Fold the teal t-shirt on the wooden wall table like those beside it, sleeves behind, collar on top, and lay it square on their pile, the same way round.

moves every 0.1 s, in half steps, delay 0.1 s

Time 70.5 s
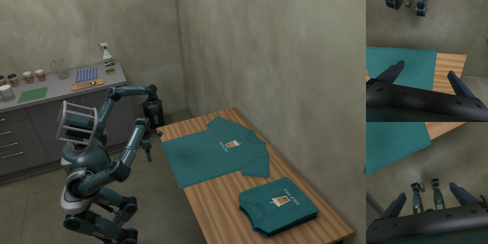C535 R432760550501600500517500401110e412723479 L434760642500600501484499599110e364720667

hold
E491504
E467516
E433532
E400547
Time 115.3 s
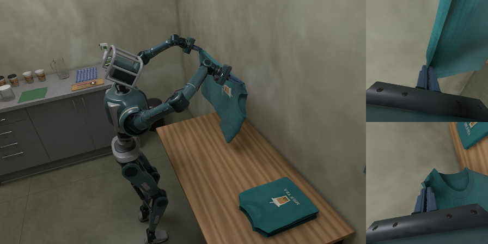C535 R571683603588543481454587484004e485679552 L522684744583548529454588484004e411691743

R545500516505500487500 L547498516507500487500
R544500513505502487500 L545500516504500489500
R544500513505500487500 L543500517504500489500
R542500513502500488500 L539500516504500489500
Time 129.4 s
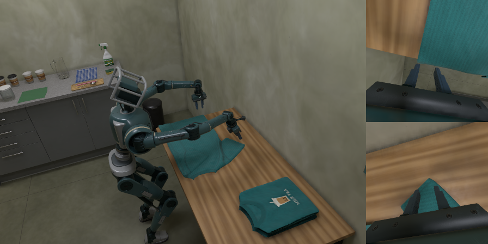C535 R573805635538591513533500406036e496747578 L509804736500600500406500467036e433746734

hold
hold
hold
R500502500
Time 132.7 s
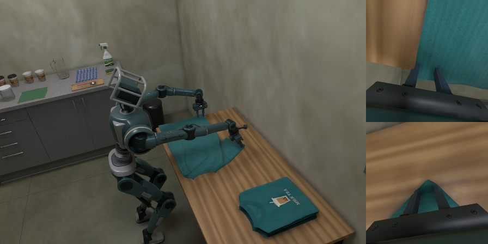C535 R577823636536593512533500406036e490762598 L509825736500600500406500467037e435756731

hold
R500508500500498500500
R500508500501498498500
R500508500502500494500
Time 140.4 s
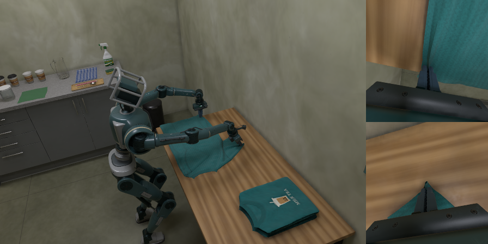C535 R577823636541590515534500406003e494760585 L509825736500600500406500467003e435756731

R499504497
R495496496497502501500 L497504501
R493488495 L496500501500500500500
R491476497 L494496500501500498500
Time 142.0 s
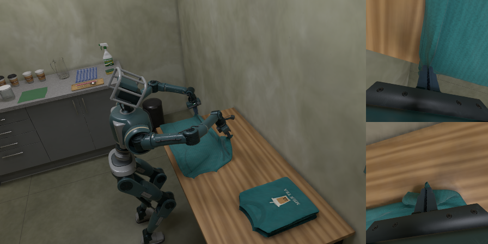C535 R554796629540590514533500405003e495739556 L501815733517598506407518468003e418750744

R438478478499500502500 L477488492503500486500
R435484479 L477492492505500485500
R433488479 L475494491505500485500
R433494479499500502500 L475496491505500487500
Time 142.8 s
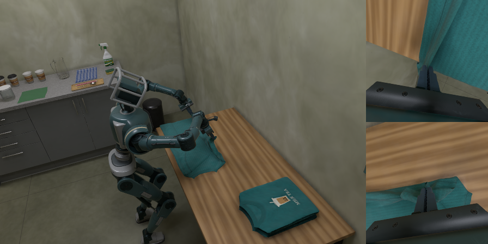C535 R526791619540591514533500406003e489733538 L491812729537592513413539470003e400750751

R439522481499500502500 L479508493505500487500
R441528481 L479510493505500487500
R445534481 L479512493504500489500
R449538482499500502500 L481512493504500489500
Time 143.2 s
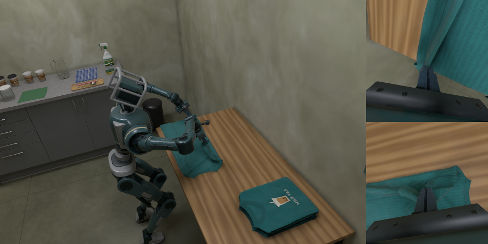C535 R513796614539591513533500406003e487735532 L486814728546587516418549472003e393752752

R451542483 L483512494504500489500
R455544484 L483516494503500491500
R458548485e501516498 L485516495503500492500
R466546488499500502500 L487516495503500492500
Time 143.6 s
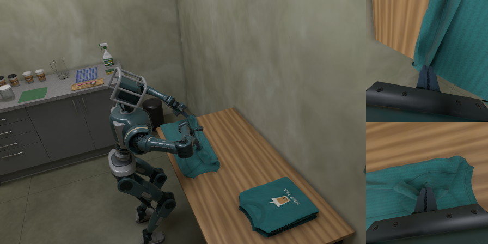C535 R502805611539591513533500406003e486739530 L482817726553583518422556473003e388754753

R474544491 L491516497502500494500
R479538493 L492514497501500496500
R485534495 L495510496501500496500
R489526496 L496510499
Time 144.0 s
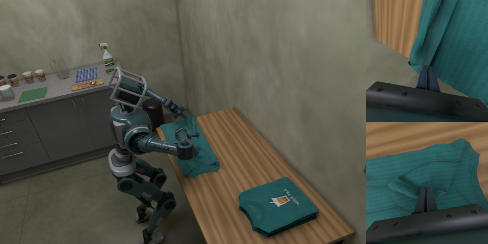C535 R496814608538592513533500405003e487743530 L480820726557580519424560474003e386755753

R491520497 L498508499
R494514498 L499504502501500498500
R498508499 L498504499
R500504500
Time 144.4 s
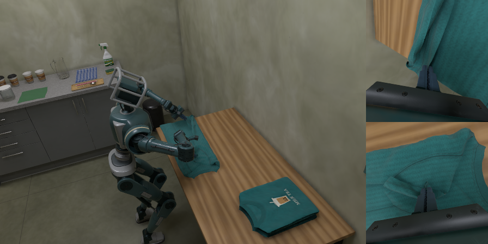C535 R494819608538592513533500406003e487745530 L479822725558579520425562474003e385756753

L500500500
hold
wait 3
L498498499
L496496499499500502500
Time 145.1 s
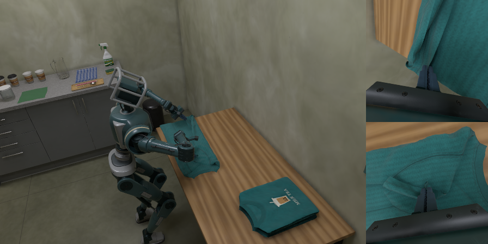C535 R494819608538592513533500406003e487746530 L479822725558579520425562474003e385756753

L492494497
L489490496499498502500
L483486494499498504500
L479486493498500506500
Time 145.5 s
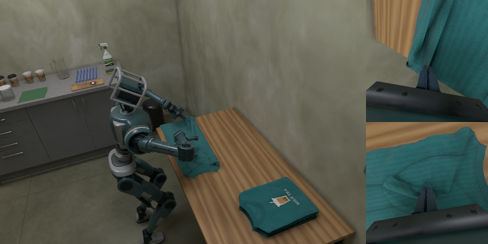C535 R494819608538592513533500406003e487746530 L477820725557580520425560474003e384755753

L477488492498500506500
L477492492498500506500
L477496494498500506500
L475498493498500506500
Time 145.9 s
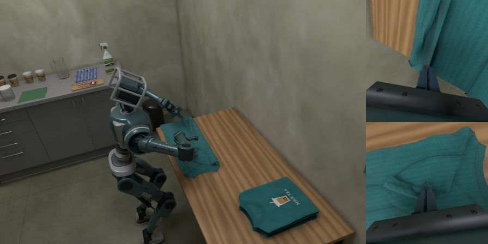C535 R494819608538592513533500406003e487746530 L472818723554582519422557473003e381754753

L475502493498500506500
L475504491498500506500
L475506491498500506500
L475508493499500504500
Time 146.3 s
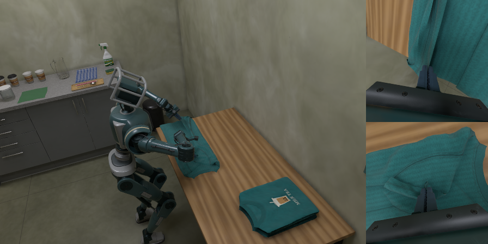C535 R494819608538592513533500406003e487746530 L467818721550585517420553472003e378754753

L479510495499500504500
L485510495499500504500
L491506497
L494504500
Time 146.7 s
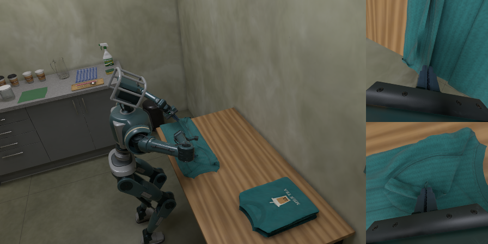C535 R494819608538592513533500406003e487746530 L463820720548586516419551471003e376754753

hold
hold
L500500500
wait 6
R502500501501500498500 L504500501
R506500502 L508500503
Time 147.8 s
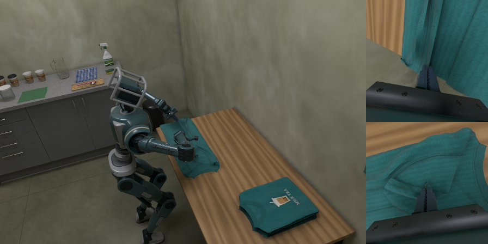C535 R494819608538592513533500406003e487746530 L462821720548586516419550471003e375754753

R508500503501500496500 L509500503e510494501
R509498503501500496500 L511500504501500498500
R509498503502500494500 L513498505501500496500
R511498504502500494500 L515500505501500496500
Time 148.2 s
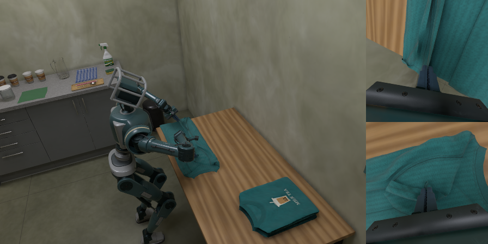C535 R496819608540590514533500406003e487746530 L464821721548586517419551472003e377754753

R511500504502500494500 L515500505501500496500
R511500504 L513500505
R508500503501500496500 L511500504501500498500
R506498502 L508500503
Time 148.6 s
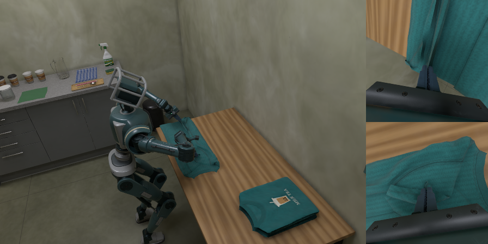C535 R498819609543589515533500406003e487746531 L467821722550585517420553472003e379754753

R502500501501500498500 L504500501
hold
R500500500
hold
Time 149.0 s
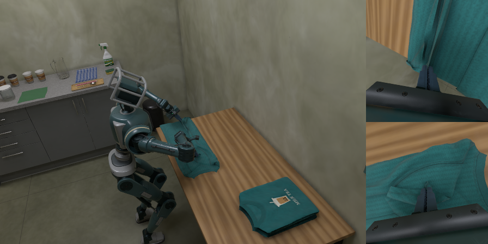C535 R499819609544588516533500406003e487747531 L468821722551584518420554472003e379754753

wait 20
R498500499 L498502499
R494500498 L496502499
R491500497499500502500 L491502497
R487502495499500504500 L485504495
R485502495499500504500 L483504494
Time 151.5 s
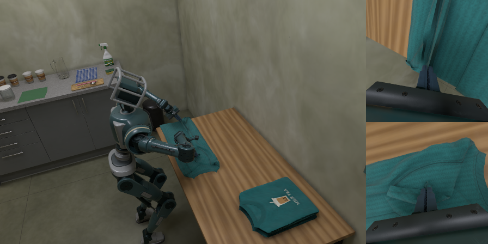C535 R497819609544589515533500406003e487747530 L467821722551584518420554472003e378754753

R486502493499500504500 L485504495
R489500494 L489502496502498501500
R492500497499500502531 L492502497501498503525
R494500498499500504500 L491500495499500504500
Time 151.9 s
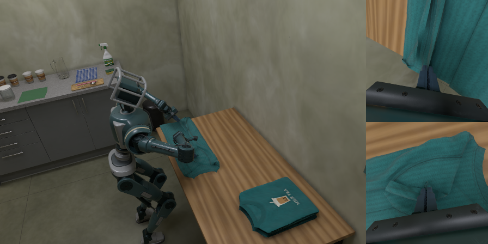C535 R495819608542590515533500406003e487747530 L464822721550584518420554472003e377754753

R494500498499500504500 L489496496497502508500
R494498498498500506500 L487494495497500509500
R494496500497500508500 L489494496497500508500
R496494501497500508500 L491494497498500506500
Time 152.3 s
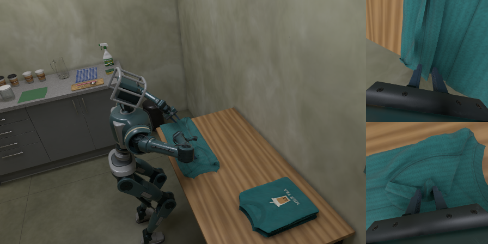C535 R493819607539591514533500406034e487746529 L461821720546587517418549471028e376754753

R496494499498500506500 L494492498499500504500
R497490497497500508500 L496488499498500506500
R497482497496500511500e497480501 L494482498497500509500
R497474497495500515500e497474503 L492474497496500511500
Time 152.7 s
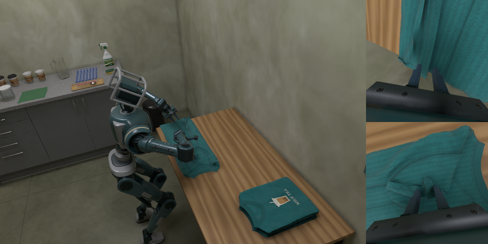C535 R492817607533594512533500406034e486743529 L460819719542590515416545470028e376753753

R495468496494500517500 L492466497495500513500
R498462495494502517500 L496460499495502513500
R502458494494502517500 L501458498497504514500
R505454491497504514500 L505454498497506514500
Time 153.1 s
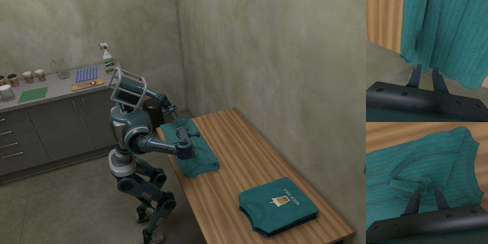C535 R492811606523597508532500405034e486739529 L459812719534593512412537470028e377751753

R509452486499506510500 L510450497498510512500
R514452484497506508500 L516448497498512512500e528476499
R519450481497504508500 L522448499500510513500
R523448476497504508500 L526446498500510511500
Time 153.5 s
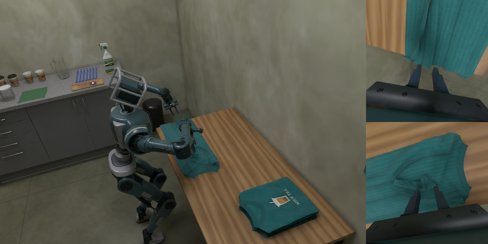C535 R494800603515599505529500404034e483736526 L461801718526596509407527475028e382747753

R524448474498506506500 L529446497499510510500
R522456478498506506500 L527452497499508508500
R521464482500504506500 L524462498500506506500
R515476488 L517476500501504504500
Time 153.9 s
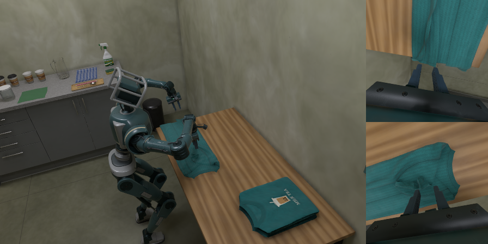C535 R498789598510599503526500403034e480733522 L466790718519598507404520482028e390743752

R509486493 L510486501501502504500
L504494501499502502500
L502498501
R500500500
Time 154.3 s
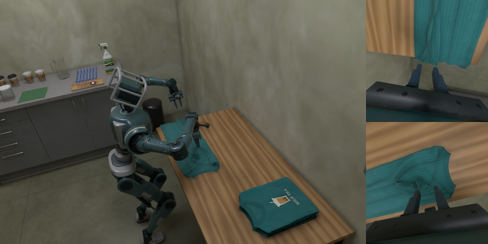C535 R501786597509600503525501403034e479733521 L469786718516598506403517484028e394741752

hold
hold
B500497496
B501493489
R501500498 B502488481
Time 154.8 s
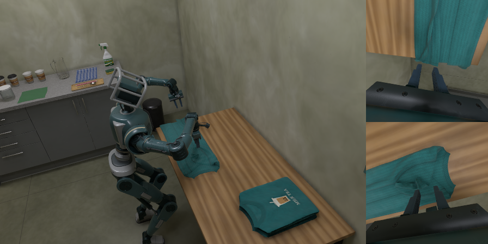C535 R501786595509600503524501403034e479733521 L470786717517598506403517485028e395741751

B503483473
B503478466
B503474459
B504471454
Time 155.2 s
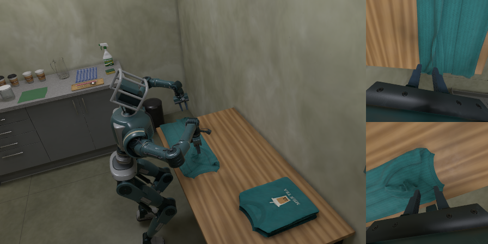C535 R502786578509600502516501401034e474733508 L482786702517598504402517493028e408741744

B504469449
B504466446
B504464443
B504463441
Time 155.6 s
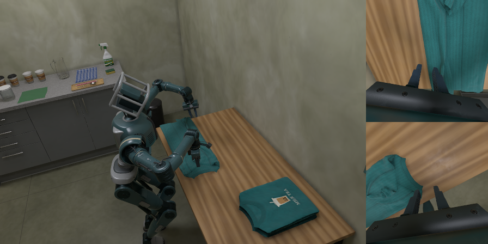C535 R500786544509600501498501400034e459733477 L502786669517598501402517511028e439741722

B504463440
B505463441
B505464442
B504466445
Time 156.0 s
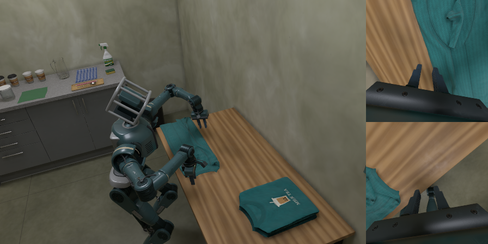C535 R493786514509600499482501402034e444733458 L515786638517598499405517526028e458741703

B503468449
B503471454
B504475460
B504479466
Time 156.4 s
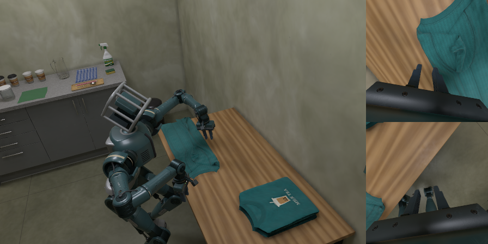C535 R482786487509600498468501405034e424733438 L522786606517598496410517540028e477741678

B503483473
B501488481
B501493489
hold
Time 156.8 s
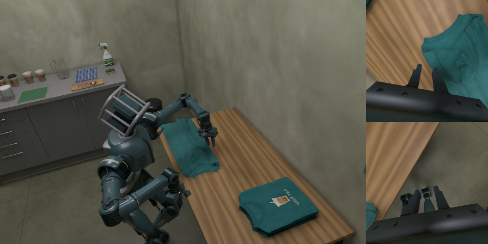C535 R475786474509600497461501408034e412733428 L524786590517598495413517547028e486741662

hold
hold
hold
hold
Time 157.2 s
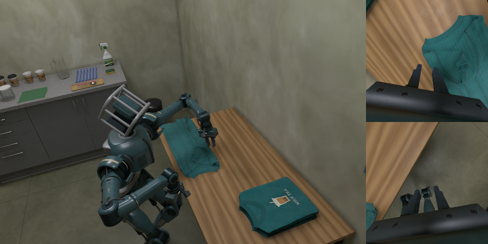C535 R475786475509600497461501408034e412733428 L524786590517598495413517547028e486741662

R500500506
R501502515501502502500 L502502499502498499503
R503502527503504503500 L502504499503496501500
R503504539505506503500 L504504499505494503500
R503506554506508504500 L506506498507490502500
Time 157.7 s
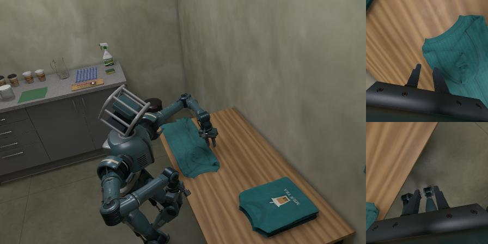C535 R475786478508600498459501409034e414732429 L524786590517599496413517546031e486741662

R503508565506510506503 L506508498507488502500
R505508578509512508500 L508510497509488503500
R504508589509514509500e562484534 L508512497511486503503
R506512599512516511500e569486542 L509514497513482502500
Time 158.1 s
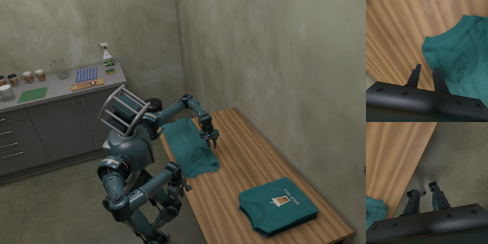C535 R476788494502600504451504413037e428730435 L526788589515599504408512538031e490740656

R506514606512518511500e573494547 L510516499514480504503
R506516606514520510500e569500549 L508518499514480504500
R505518602514520510500e563506549 L508518497514480504500
R503518598514520510500e556510549 L508518497514480504500
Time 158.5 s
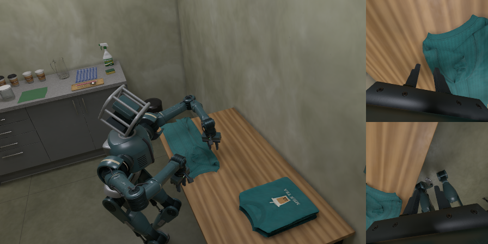C535 R477790513496599511441507420037e440729443 L527791589511598515404507527034e494740651

R506518593514520510500e552514548 L508518499514480504503
R504518589515518512500e547516547 L507518502514480504500
R504518583515518512503e540514544 L506520500514480504500
R504520577514520510500e534520539 L504520501514480504500
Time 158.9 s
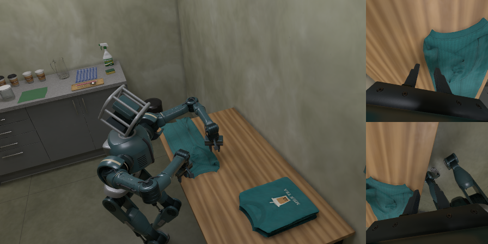C535 R478795536489597523428508431037e453732457 L529796589504596528401501511037e499740643

R503520573514520510500e531524536 L504520499514480504500
R501520567514518510500 L504522501515480506500e514498466
R502522563512518511500 L504522501515480506503e513488462
R502522556512520511500 L504522501516480503500e510482461
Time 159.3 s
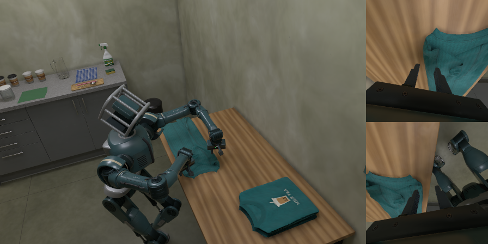C535 R478799550486593533419508442040e458736462 L530800589497593537400498497037e501741637

R501522552515520512500 L504522499516480503500e510490461
R501522546515520512500 L504522499514480504500e511502463
R501524540512518511500 L503522501514480504500e509506465
R501524534511516507500 L501522504511484503500e508514474
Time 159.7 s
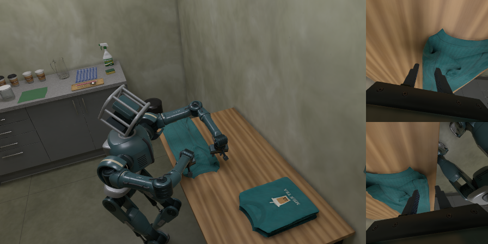C535 R478804561483588544411505455040e462742467 L531805589488588546402496481040e503739629

R498524532508512506500 L501522502509488501500e506516481
R497526528506508506500 L501524504506492500500
R500526525504506505500 L499526504506496498500
R501526521503504503500 L500524506504496499500
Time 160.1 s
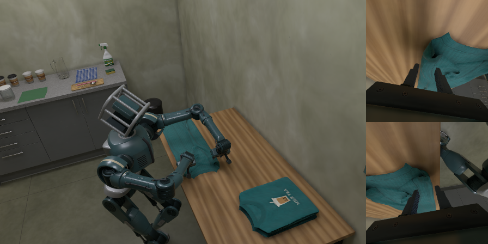C535 R478809569482584551407503464040e464747470 L531809589482584551404497471040e505742624

R499524517 L498522507504496499500
R497522511501502502500 L498520507504498499500
R499518509501504504500 L497516505504498499500
R499514504 L499512504
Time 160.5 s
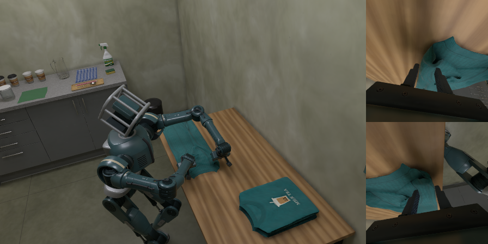C535 R478815573482583553406501466040e465752474 L531815591482582554405499469040e505745623

R501510502503502501500 L501510502
R501506502 L501508502
R500504500
L498502501502498499500
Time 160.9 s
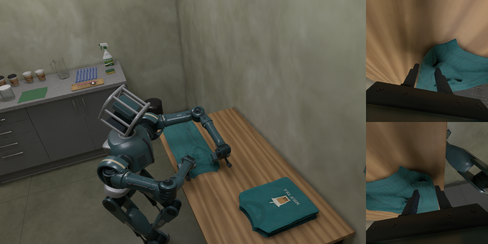C535 R478817573482582554405500468040e465753474 L531817591481582554405499468040e505745623

hold
L500500500500500500500
hold
R500502500
L500502500
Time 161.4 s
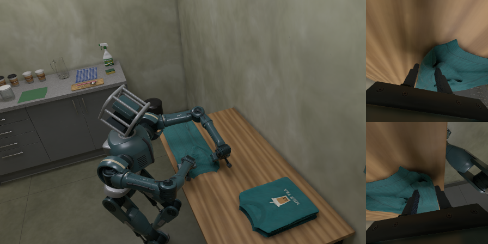C535 R478817573482582554405500468040e465753474 L531817592481582554405500468040e505746623

R500506500 L500504500
R497510499 L500510500
R497514497 L502514499
R499516496 L502514499
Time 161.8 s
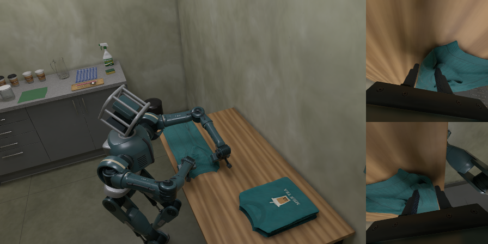C535 R477819573482582554405500468040e465755474 L531819592481582554405500468040e505747623

R499516498 L500514500
R499512498 L500510500
L500506500
R500502500 L499504498
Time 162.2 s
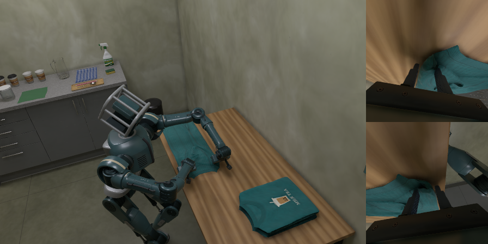C535 R477821573482582555405500468040e465756473 L531821592481582554405500468040e506748622

R500502500
hold
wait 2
R500502500 L501502502
R499502503
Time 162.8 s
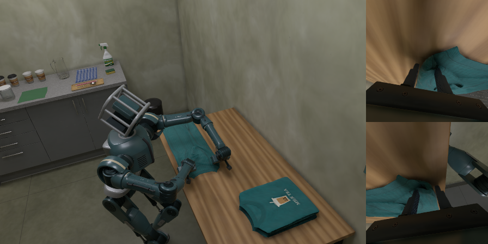C535 R477822572482582554405500468040e465756473 L531821591481582554405500468040e506748622

R499504503 L499504504
R499504503 L499506504
R499504503 L499506503
R499504504 L499504503
